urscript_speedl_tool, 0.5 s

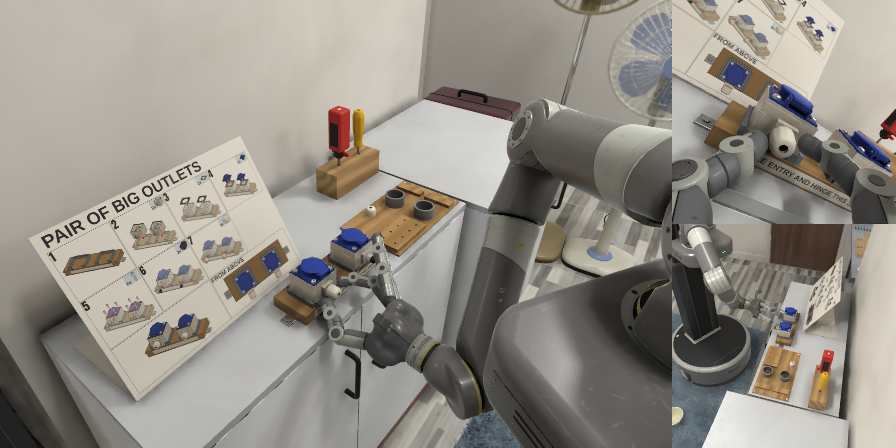R 1 623 645, -72 -3 69, 60 -51 61, 27, tips 0 -27 176, 30 124 158, 0 23 179, -30 118 163. Base. Camera 674, 0 58 81, 100 1 0

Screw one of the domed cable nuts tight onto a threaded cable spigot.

speedl(in_tool([0.000, -0.002, 0.001, -0.08, -0.02, 0.37]), a=5)
rq_move(246)
set_thumb([0.000, 0.027, -0.007])
set_index([0.000, -0.004, 0.002])
set_middle([0.000, -0.042, -0.014])
set_ring([0.000, 0.002, -0.001])
set_base([0.000, 0.000, 0.000])
